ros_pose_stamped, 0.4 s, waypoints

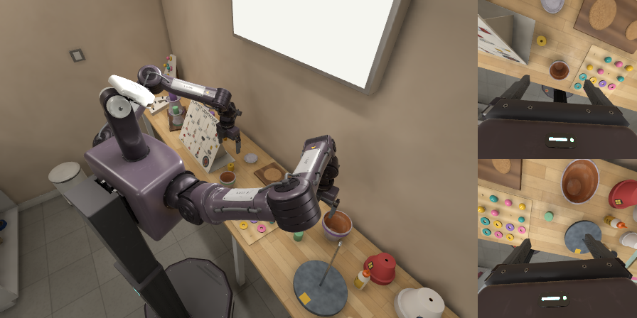R 402 -464 274, 0 0 -100, 0 -100 0, 110. L 509 32 258, -1 0 -100, -9 -100 0, 110. Base. Camera -190 -596 1034, 57 46 -68, 60 -80 -4
right_pose: {position: {x: 0.4024, y: -0.4643, z: 0.2741}, orientation: {x: -1.000, y: 0.000, z: 0.001, w: 0.001}}
right_gripper: {position: 0.1100}
left_pose: {position: {x: 0.5090, y: 0.0316, z: 0.2576}, orientation: {x: 0.999, y: -0.046, z: -0.003, w: 0.001}}
left_gripper: {position: 0.1100}
base: {forward: 0.0000, left: 0.0000, turn_left: 0.000}

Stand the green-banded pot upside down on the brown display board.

right_pose: {position: {x: 0.4023, y: -0.4647, z: 0.2739}, orientation: {x: -1.000, y: 0.000, z: 0.001, w: 0.001}}
left_pose: {position: {x: 0.4660, y: 0.0214, z: 0.1007}, orientation: {x: 0.993, y: -0.120, z: 0.000, w: 0.001}}
base: {forward: 0.0000, left: 0.0001, turn_left: 0.000}
